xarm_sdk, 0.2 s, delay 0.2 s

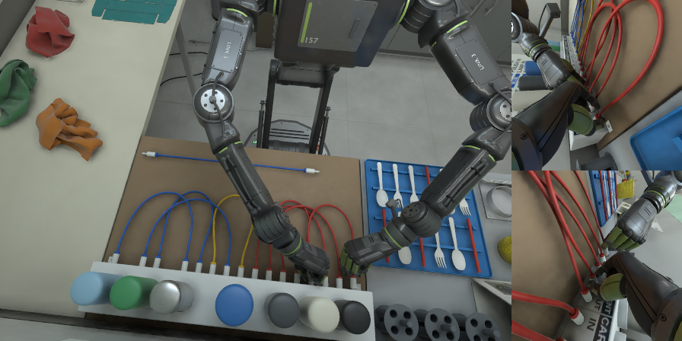R 681 3 40, 63 7 -78, -11 99 -1, 0, tips 21 44 122, 17 66 128, 6 44 65, -10 41 57, -21 38 54. L 650 120 35, 64 -1 -77, 0 100 0, 9, tips 15 -29 124, 15 -64 125, 6 -44 74, -10 -41 66, -21 -39 59. Base. Camera 724 -156 810, -40 -1 -92, -9 100 3
right.set_servo_cartesian([680.6, 2.9, 39.6, -179.4, 39.2, -173.1])
right.set_gripper_position(0)
right.move_thumb(21.1, 43.6, 122.1)
right.move_index(16.8, 65.9, 127.5)
right.move_middle(6.5, 44.1, 64.7)
right.move_ring(-9.7, 40.7, 57.4)
right.move_little(-20.8, 38.4, 54.3)
left.set_servo_cartesian([649.7, 119.5, 34.8, -179.7, 39.7, 180.0])
left.set_gripper_position(84)
left.move_thumb(15.1, -29.4, 124.3)
left.move_index(15.5, -64.2, 125.4)
left.move_middle(6.4, -43.6, 74.3)
left.move_ring(-10.1, -40.6, 66.1)
left.move_little(-21.3, -38.9, 59.2)
base.move(0.0, 0.0, 0.0)

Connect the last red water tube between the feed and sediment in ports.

right.set_servo_cartesian([687.7, 0.4, 39.4, -179.2, 39.8, -173.8])
right.move_thumb(19.0, 63.5, 112.6)
right.move_index(19.3, 39.3, 118.4)
right.move_ring(-9.8, 40.8, 56.8)
right.move_little(-20.2, 38.4, 54.7)
left.set_servo_cartesian([647.8, 120.1, 34.7, -179.7, 39.7, 180.0])
left.set_gripper_position(10)
left.move_thumb(15.1, -35.4, 124.4)
left.move_index(15.5, -58.3, 125.5)
left.move_middle(6.4, -43.7, 74.0)
left.move_ring(-10.1, -40.6, 66.3)
left.move_little(-21.0, -38.8, 58.9)
